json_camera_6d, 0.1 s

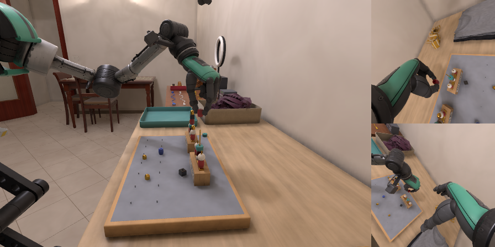R -18 -217 310, -1 95 32, 86 -15 48, 96, tips 15 -12 123, 21 106 124, 4 106 125, -13 107 122, -28 104 102. L 41 -36 498, 0 95 32, -78 -20 59, 5, tips 15 -32 124, 16 -59 125, 7 -45 63, -10 -41 57, -22 -41 52. Camera 319, 1 -95 -32
{"right": {"position": [-0.018, -0.217, 0.310], "rotation": [-0.505, -0.281, 0.816, 0.863, -0.149, 0.483], "gripper": 0.096, "thumb": [0.015, -0.012, 0.123], "index": [0.021, 0.106, 0.124], "middle": [0.004, 0.106, 0.125], "ring": [-0.013, 0.107, 0.122], "little": [-0.028, 0.104, 0.102]}, "left": {"position": [0.041, -0.036, 0.498], "rotation": [-0.627, 0.245, -0.740, -0.779, -0.201, 0.594], "gripper": 0.005, "thumb": [0.015, -0.032, 0.124], "index": [0.016, -0.059, 0.125], "middle": [0.007, -0.045, 0.063], "ring": [-0.010, -0.041, 0.057], "little": [-0.022, -0.041, 0.052]}}

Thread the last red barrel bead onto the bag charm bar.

{"right": {"position": [-0.018, -0.217, 0.310], "rotation": [-0.505, -0.281, 0.816, 0.863, -0.149, 0.483], "gripper": 0.096, "thumb": [0.015, -0.012, 0.123], "index": [0.021, 0.106, 0.124], "middle": [0.004, 0.106, 0.125], "ring": [-0.013, 0.107, 0.122], "little": [-0.028, 0.104, 0.102]}, "left": {"position": [0.039, -0.027, 0.472], "rotation": [-0.539, 0.265, -0.800, -0.842, -0.170, 0.511], "gripper": 0.000, "thumb": [0.016, -0.039, 0.122], "index": [0.017, -0.052, 0.123], "middle": [0.007, -0.044, 0.063], "ring": [-0.010, -0.043, 0.056], "little": [-0.021, -0.041, 0.052]}}
